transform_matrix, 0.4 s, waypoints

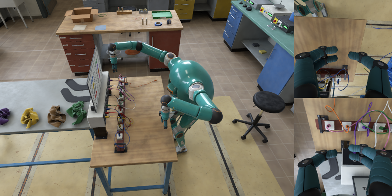R 569 -350 274, 2 0 -100, 18 98 0, 25, tips 0 -21 130, 12 20 130, -12 21 131. L 380 359 249, 0 1 -100, 28 96 1, 24, tips 0 21 129, 12 -20 130, -12 -20 130. Base. Camera 751 1077 1300, -23 -67 -70, -94 33 -1
right matrix: -0.984 0.175 0.017 0.569 0.175 0.985 0.001 -0.350 -0.017 0.004 -1.000 0.274; gripper: 0.025; thumb: 0.000 -0.021 0.130; index: 0.012 0.020 0.130; middle: -0.012 0.021 0.131
left matrix: -0.961 0.275 -0.003 0.380 0.275 0.961 0.008 0.359 0.005 0.007 -1.000 0.249; gripper: 0.024; thumb: 0.000 0.021 0.129; index: 0.012 -0.020 0.130; middle: -0.012 -0.020 0.130
base: 0.000 0.000 0.000

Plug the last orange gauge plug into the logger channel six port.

right matrix: -0.984 0.178 0.012 0.483 0.178 0.984 0.004 -0.415 -0.011 0.006 -1.000 0.274; gripper: 0.026; middle: -0.012 0.021 0.130
left matrix: -0.803 0.597 -0.003 0.368 0.597 0.803 -0.001 0.236 0.002 -0.002 -1.000 0.229
